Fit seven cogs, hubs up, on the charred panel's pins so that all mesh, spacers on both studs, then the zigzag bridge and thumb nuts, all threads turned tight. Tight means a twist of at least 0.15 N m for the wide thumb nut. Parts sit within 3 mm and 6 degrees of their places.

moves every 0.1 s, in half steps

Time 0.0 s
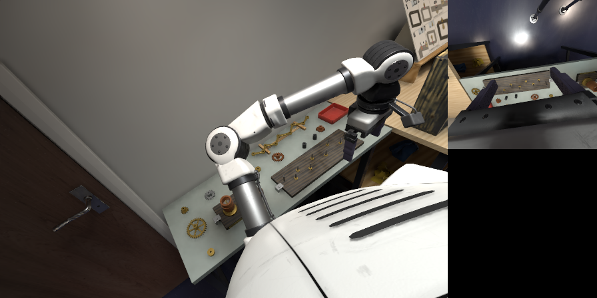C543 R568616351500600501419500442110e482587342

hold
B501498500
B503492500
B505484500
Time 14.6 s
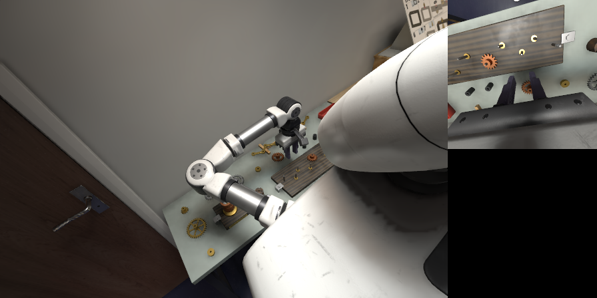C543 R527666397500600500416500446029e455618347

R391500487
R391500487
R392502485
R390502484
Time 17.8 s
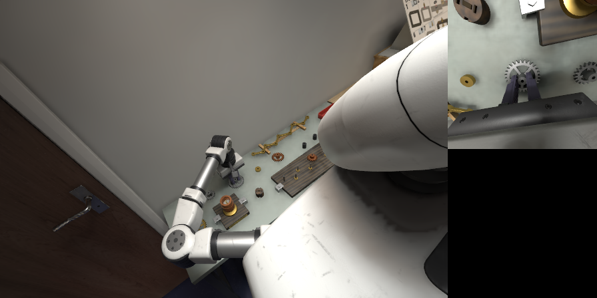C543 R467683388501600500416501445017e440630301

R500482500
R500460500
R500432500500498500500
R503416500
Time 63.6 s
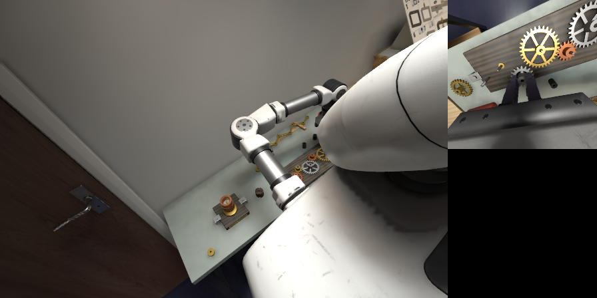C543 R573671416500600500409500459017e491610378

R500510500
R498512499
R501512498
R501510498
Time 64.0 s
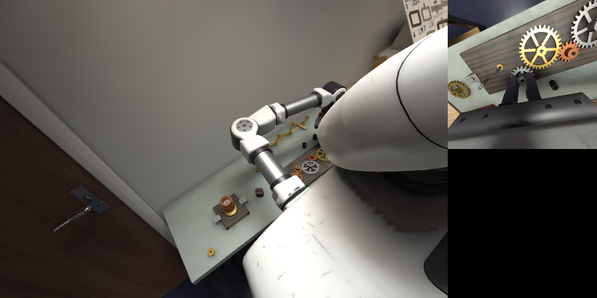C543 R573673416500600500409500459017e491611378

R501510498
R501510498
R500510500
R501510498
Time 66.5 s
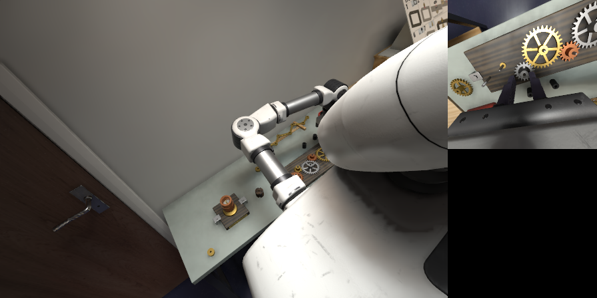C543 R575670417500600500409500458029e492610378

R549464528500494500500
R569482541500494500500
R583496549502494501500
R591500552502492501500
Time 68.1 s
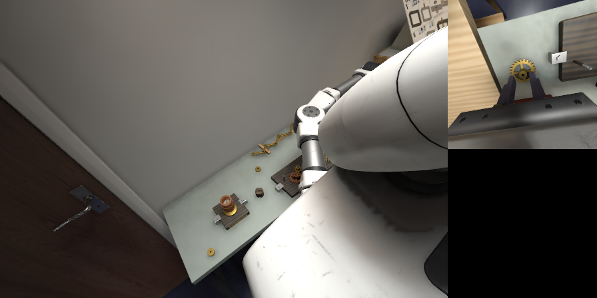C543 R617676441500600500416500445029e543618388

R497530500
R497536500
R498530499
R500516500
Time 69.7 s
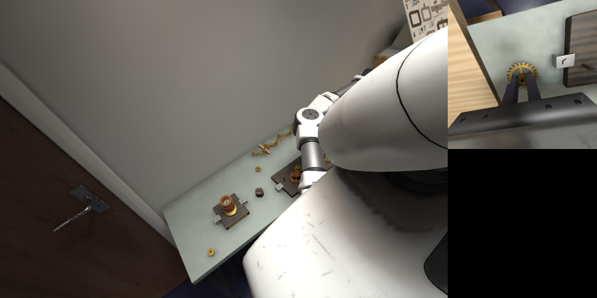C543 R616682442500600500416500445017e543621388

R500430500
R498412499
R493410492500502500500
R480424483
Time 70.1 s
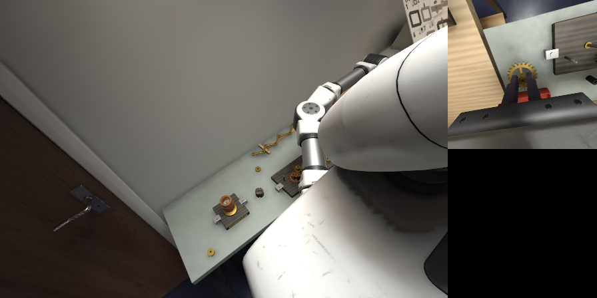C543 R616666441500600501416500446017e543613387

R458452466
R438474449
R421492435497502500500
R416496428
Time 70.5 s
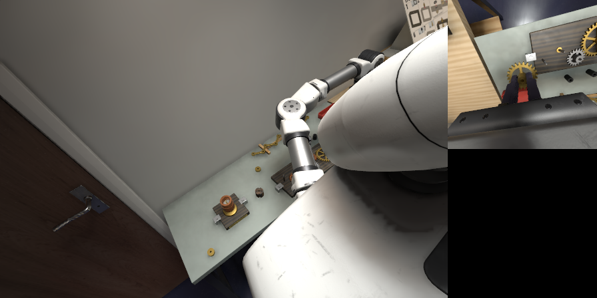C543 R605659432500600501415500447017e526607386

R415502427
R421506432
R436522445498502499500
R457538461
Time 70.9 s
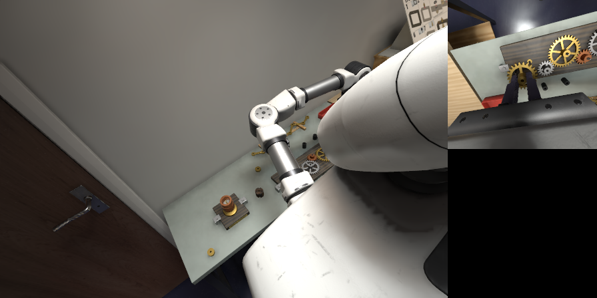C543 R589661419500600501415500448017e505605382

R477546478
R492540491
R498524499
R500510500
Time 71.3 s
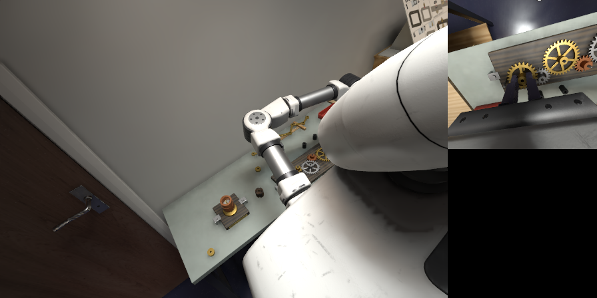C543 R586669416500600500415500448017e501609382

hold
hold
hold
R500504500
R500508500500502500500
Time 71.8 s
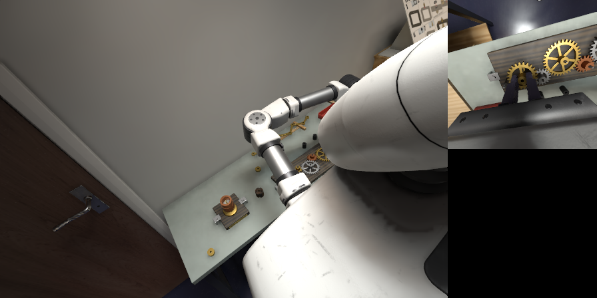C543 R586670416500600500415500448017e501609382

R500512500
R501510498
R501510498
R500510500
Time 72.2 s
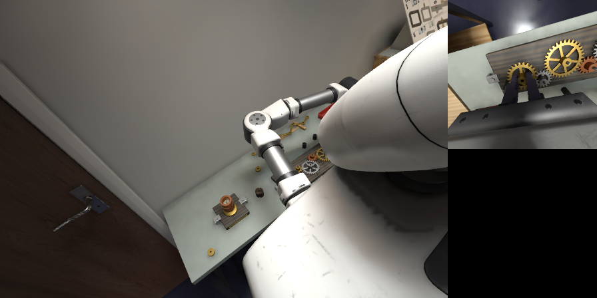C543 R586672416500600500414500449017e501610382

R500512500
R500510500
R500510500
R500510500
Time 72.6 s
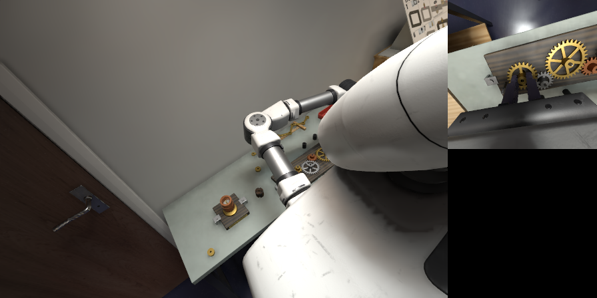C543 R586674416500600500414500449017e501611383

R500512500
R500510500
R500510500
R500510500
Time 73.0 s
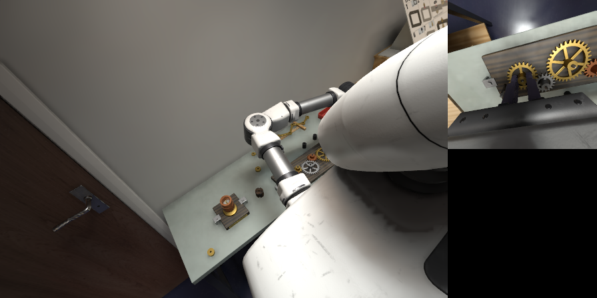C543 R586677416500600500414500449017e501612383

R500510500
R500510500
hold
hold
R500500500
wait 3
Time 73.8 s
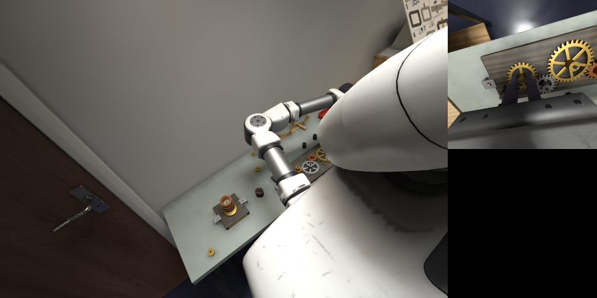C543 R586678416500600500414500449017e501613383

R500500500500500500512
hold
hold
hold
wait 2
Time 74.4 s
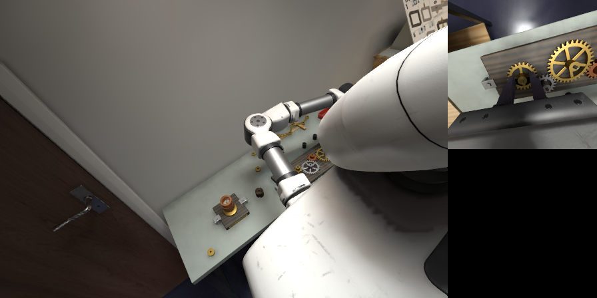C543 R586678416500600500414500449029e501613383

R500494500
R499478502
R492460507500498500500
R479450519
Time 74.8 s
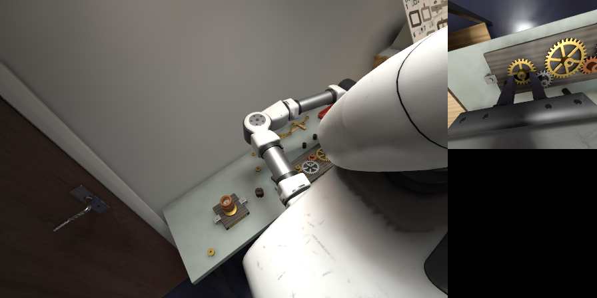C543 R585672417500600500415500448029e501611382

R459454535500498500500
R435474554500496500500
R421498566
R421520566
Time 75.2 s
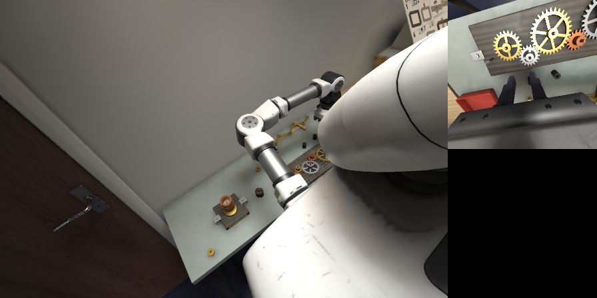C543 R572668428500600500416500446029e495609380

R435532554500498500500
R461538533
R485532514
R498518503
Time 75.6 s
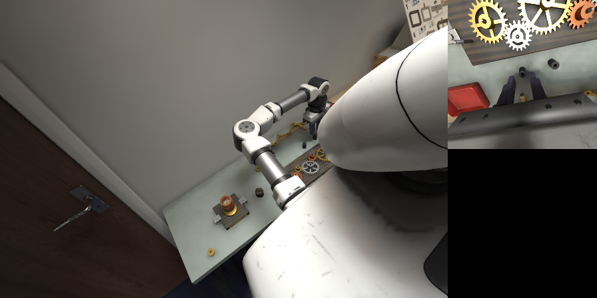C543 R565675434500600500416500446029e492614379

hold
R500500500
hold
R500506500
R500520500
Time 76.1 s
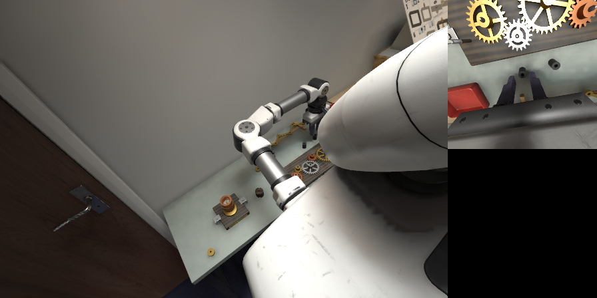C543 R565676434500600500416500446029e492614379

R500532500
R500534500
R500528500
hold
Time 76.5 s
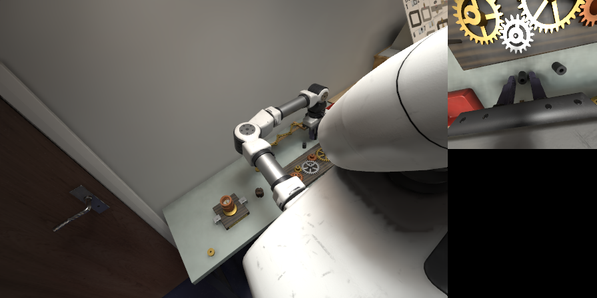C543 R565682434500600500416500446029e492617380

hold
R500498500500498500471
hold
R500500500
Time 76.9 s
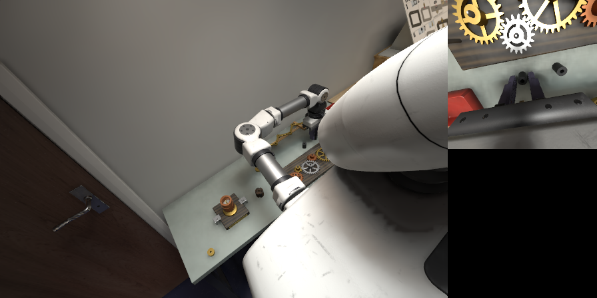C543 R565682434500600500417500445018e492617380

hold
hold
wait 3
R500482500
R503462500
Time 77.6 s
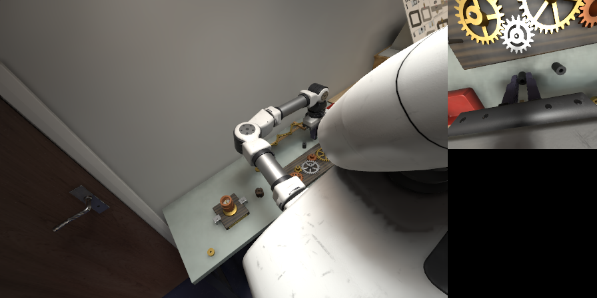C543 R565680434500600500417500445017e492617380

R510434497
R521420495
R543418489
R566434481499502502500
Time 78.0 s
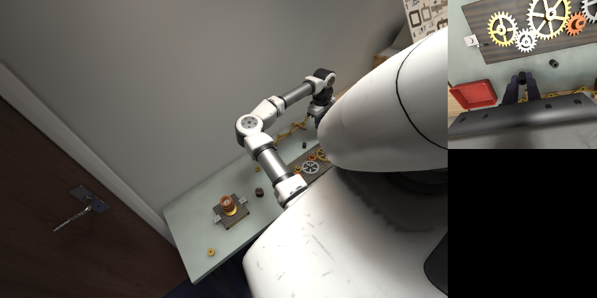C543 R571665432500600500416500445017e495610380

R588462475
R597486472
R591504475
R574512480
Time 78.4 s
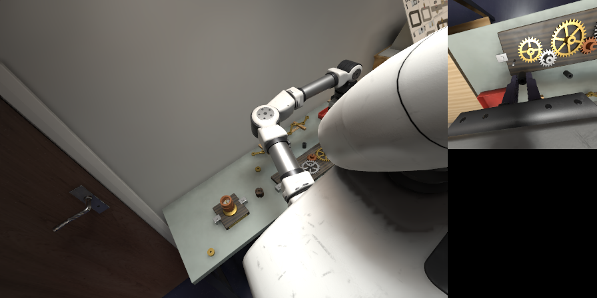C543 R589662427499600500416499446017e508607384

R547520487
R522524494
R507518498
R501508498
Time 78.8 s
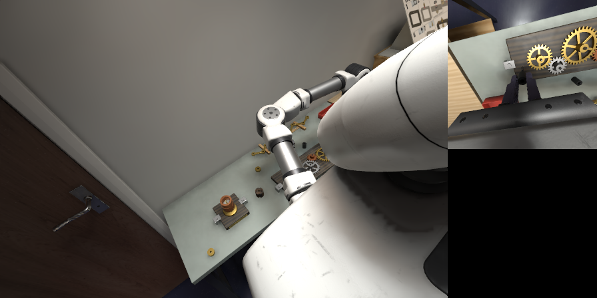C543 R594666426500600500416500446017e513609385

R500502500
hold
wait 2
R498502499
R498506499
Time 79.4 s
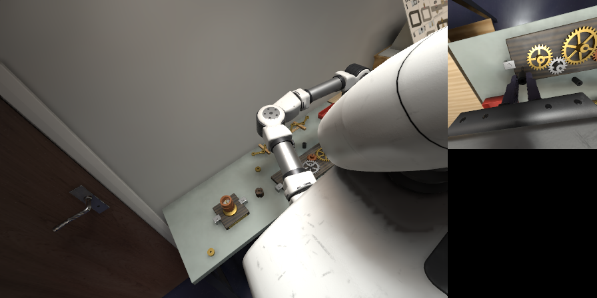C543 R594666426500600500416500446017e513609385

R498512499
R501512498
R501512498
R500512500
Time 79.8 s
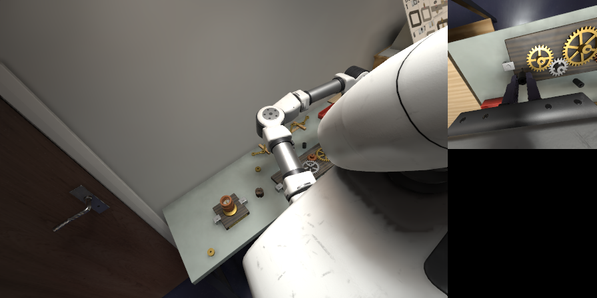C543 R594668425500600500416500446017e512610385

R500514500
R500514500
R500512500
R500510500
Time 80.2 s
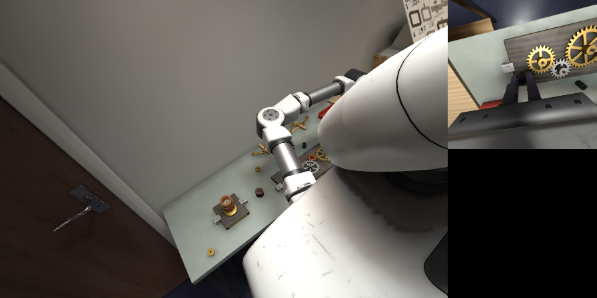C543 R594671425500600500416500446017e512611386

R500510500
R500512500
R500514500
R500512500
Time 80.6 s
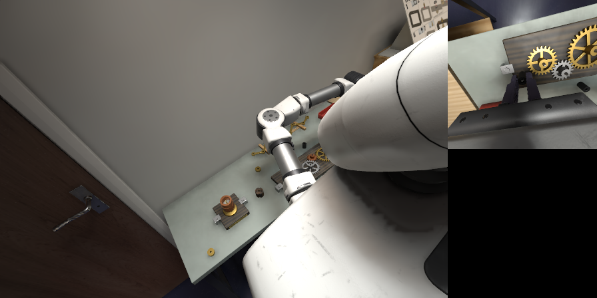C543 R594673426500600500416500446017e512613386

R500512500
R500512500
R500512500
R500512500
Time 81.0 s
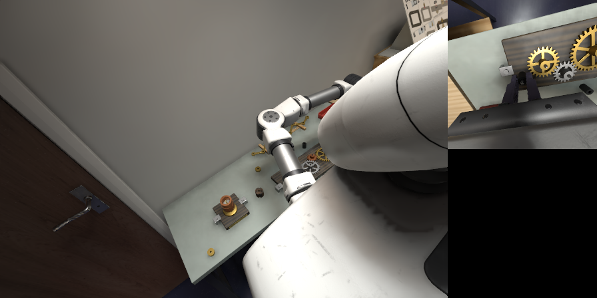C543 R594676426500600500416500446017e512614386

R500512500
R500512500
R500508500
hold
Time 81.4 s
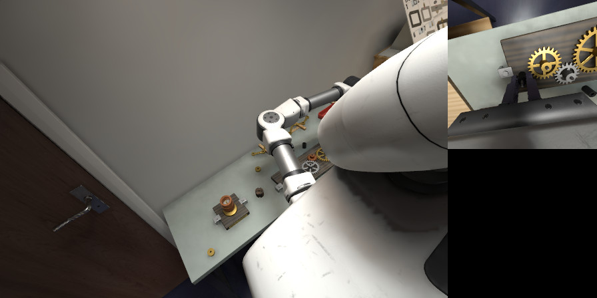C543 R594677426500600500416500446017e512615386

hold
R500500500
hold
hold
hold
R500500500500500500512
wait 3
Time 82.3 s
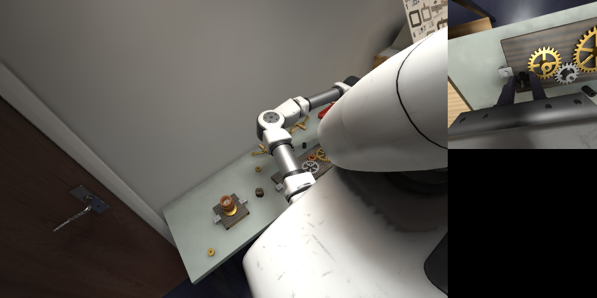C543 R594677426500600500416500446029e512615386

hold
hold
R500494500
R500482500
R498462499
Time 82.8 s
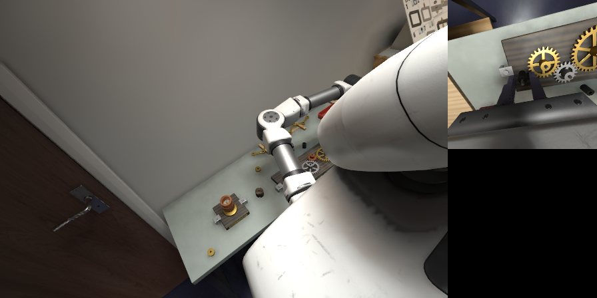C543 R594675425500600500416500446029e512614386

R496440499
R486432499
R466442499
R440464498
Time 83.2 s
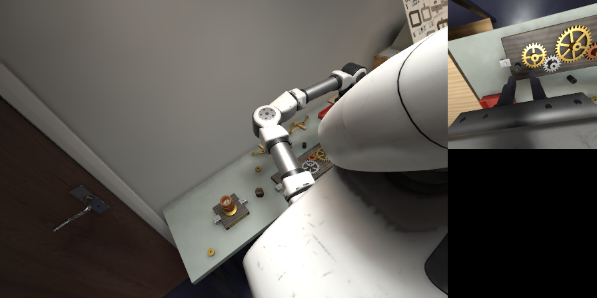C543 R589663425500600500416500446029e509608384

R415482497
R399496495
R393500493
R393506493
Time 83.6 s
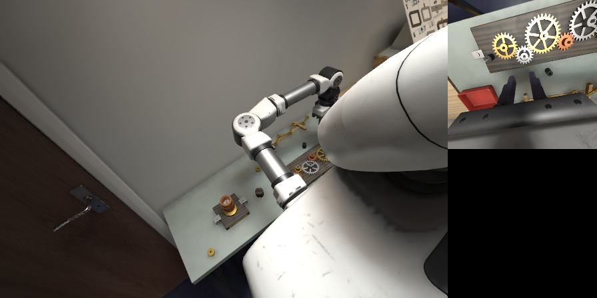C543 R569662424500600500416500446029e493607378

R396514493
R406530496
R428548497
R455556497
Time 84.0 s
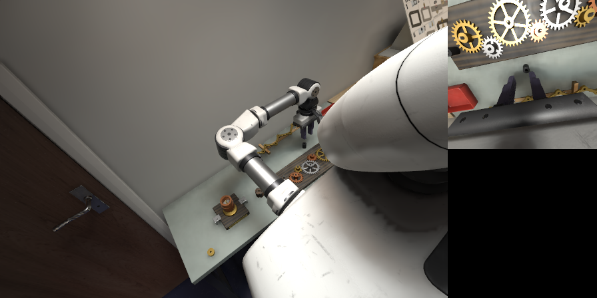C543 R552669423500600500416500446029e479609370

R480550497
R493534500
hold
R500506500
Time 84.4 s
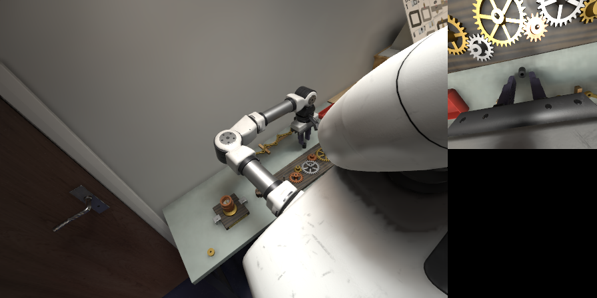C543 R550675423499600500416499446029e477613369

hold
hold
R500514500
R502530501
R502536501
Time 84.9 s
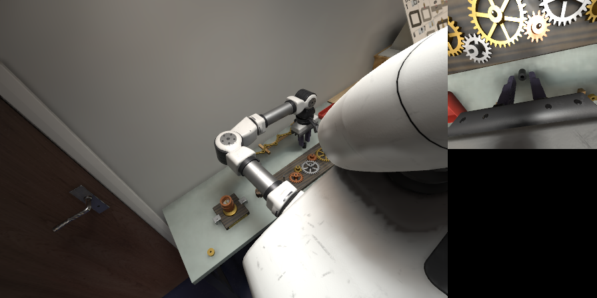C543 R550679423499600500416499446029e477615370

R500530500
R500518500501500498500
hold
hold
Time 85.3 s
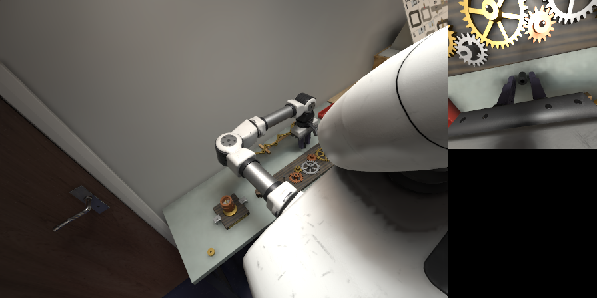C543 R550682423500600500416500446029e476617370

R498500499500500500471
hold
R500500500
hold
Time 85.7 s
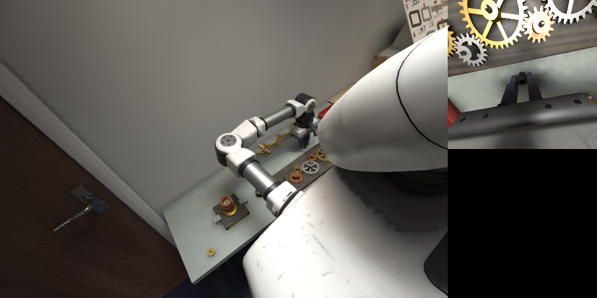C543 R550682423500600500416500446017e476617370

hold
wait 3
R500482500
R497460498
R491434488
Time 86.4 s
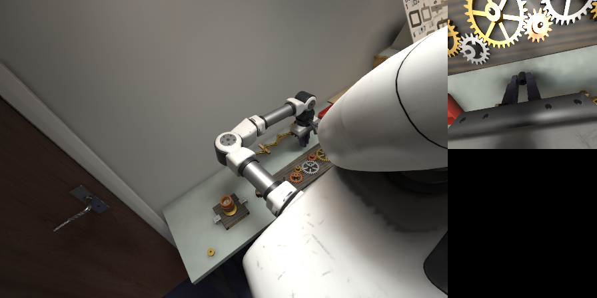C543 R550679423500600500416500446017e476615369

R482420477
R468420456
R456432435
R445452420
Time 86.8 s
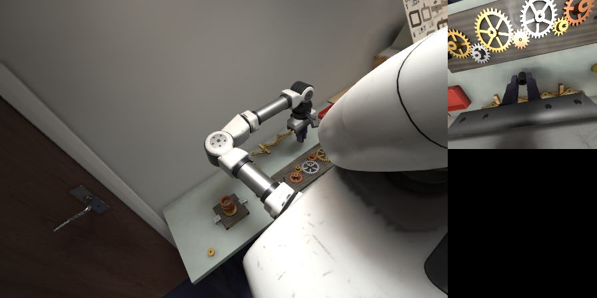C543 R544663415500600501416500446017e470607362

R440470413
R436486411497498500500
R436496408
R436504405
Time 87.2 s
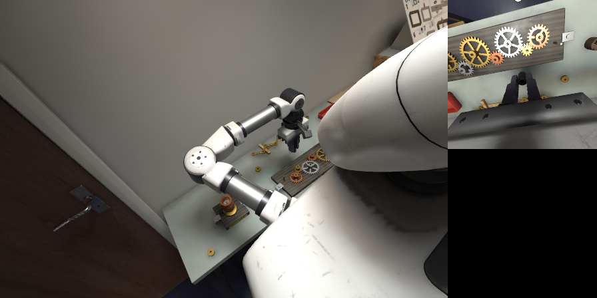C543 R532659397500600501416500445017e457605345

R436508408
R443514418
R453522433498500499500
R472528457
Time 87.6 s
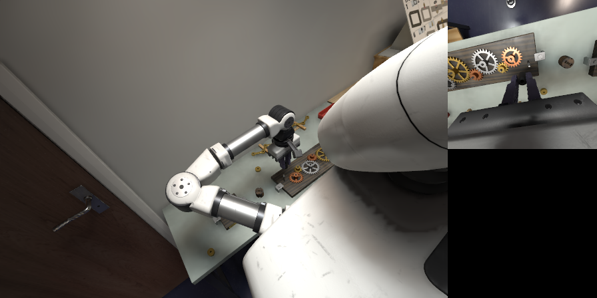C543 R520662380500600500416500445017e447608326

R485528479
R496520495
R498510499
hold
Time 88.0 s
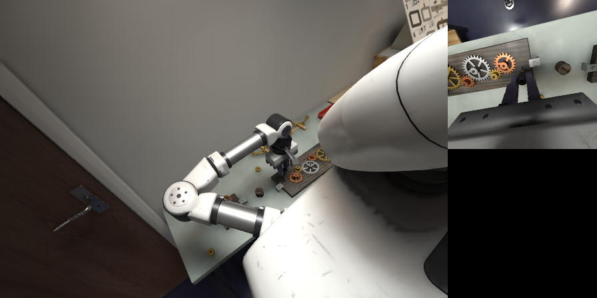C543 R518666378500600500416500445017e446610323

hold
hold
R500502500
R500508500
R500512500
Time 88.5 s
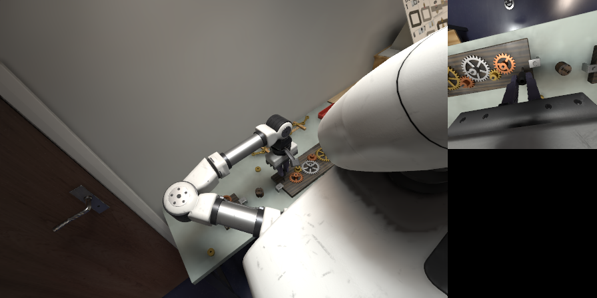C543 R518667377500600500416500445017e446611323

R500512500
R502512501
R502512501
R500512500
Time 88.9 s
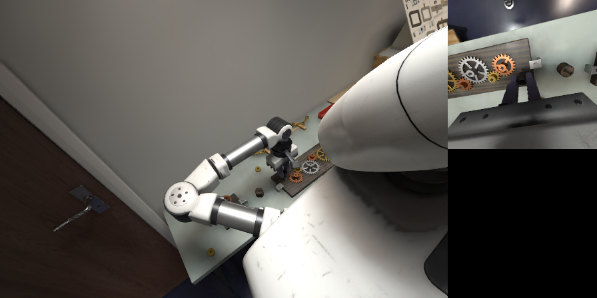C543 R518670378500600500416500445017e445612323

R500512500
R500512500
R500512500
R500512500
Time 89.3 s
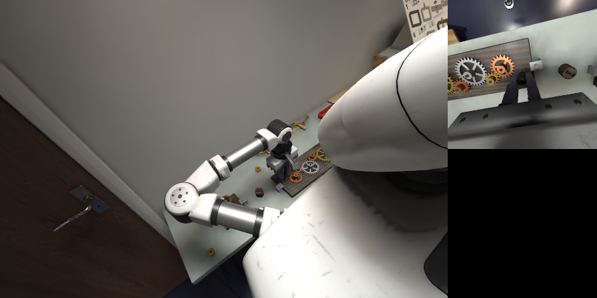C543 R518672378500600500417500445017e445613323

R500512500
R500512500
R500512500
R501512498
